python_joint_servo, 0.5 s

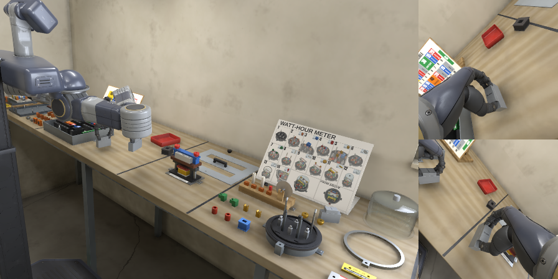R joints 77 92 -86 134 70 -63 43, 378 -198 162, -1 0 -100, 95 33 -1, 39, tips 15 17 124, 23 71 125, 6 70 125, -11 43 56, -22 42 51. L joints 44 68 -98 124 31 -87 77, 412 97 75, 0 0 -100, -100 6 0, 39, tips 15 -17 124, 24 -71 125, 7 -71 125, -10 -40 60, -21 -40 54. Torso joints 585. Base. Camera -463 -1237 658, 75 56 -34, 62 -78 9
right.servo_j([1.349, 1.607, -1.502, 2.331, 1.226, -1.102, 0.748])
right.gripper.move(0.039)
right.move_thumb(0.015, 0.017, 0.124)
right.move_index(0.023, 0.071, 0.125)
right.move_middle(0.006, 0.070, 0.125)
right.move_ring(-0.011, 0.043, 0.056)
right.move_little(-0.022, 0.042, 0.051)
left.servo_j([0.764, 1.187, -1.719, 2.162, 0.541, -1.515, 1.337])
left.gripper.move(0.039)
left.move_thumb(0.015, -0.017, 0.124)
left.move_index(0.024, -0.071, 0.125)
left.move_middle(0.007, -0.071, 0.125)
left.move_ring(-0.010, -0.040, 0.060)
left.move_little(-0.021, -0.040, 0.054)
torso.move(0.585)
base.move(0.000, 0.000, 0.000)

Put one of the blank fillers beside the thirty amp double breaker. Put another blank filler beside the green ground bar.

right.servo_j([0.527, 1.671, -1.541, 2.209, 1.029, -1.477, 1.492])
right.gripper.move(0.024)
right.move_thumb(0.017, 0.039, 0.120)
right.move_index(0.022, 0.061, 0.123)
right.move_middle(0.006, 0.060, 0.121)
right.move_little(-0.021, 0.041, 0.052)
left.servo_j([1.281, 1.359, -1.563, 2.253, 0.894, -1.313, 0.942])
left.gripper.move(0.024)
left.move_thumb(0.016, -0.039, 0.119)
left.move_index(0.022, -0.059, 0.122)
left.move_middle(0.006, -0.061, 0.121)
left.move_ring(-0.010, -0.042, 0.056)
left.move_little(-0.021, -0.041, 0.051)
torso.move(0.583)
